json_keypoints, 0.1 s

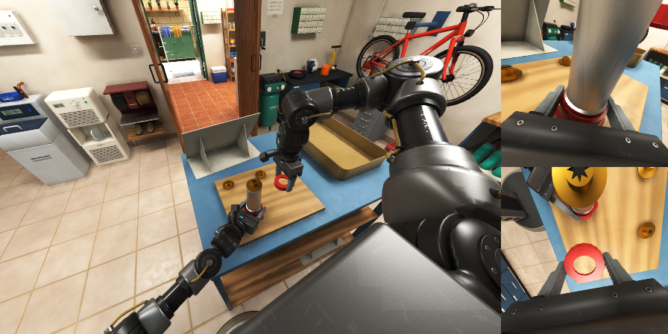R 434 -366 1022, 0 0 -100, 99 -11 0, 67. L 472 -265 888, 49 -84 -25, -86 -50 0, 73. Base. Camera 122 -42 1505, 63 -36 -69, -50 -87 0
{"right": {"points": [434.3, -365.9, 1142.3, 391.1, -361.1, 1022.2, 477.7, -370.7, 1022.3]}, "left": {"points": [413.8, -164.7, 918.7, 432.0, -288.4, 888.1, 512.6, -241.4, 888.2]}, "base": [0.0, 0.0, 0.000]}

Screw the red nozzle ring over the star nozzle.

{"right": {"points": [445.8, -326.6, 1185.1, 407.8, -333.3, 1065.0, 484.0, -319.6, 1065.1]}, "left": {"points": [413.6, -164.3, 918.9, 436.0, -285.5, 888.3, 508.1, -243.6, 888.4]}, "base": [0.2, 0.0, 0.000]}
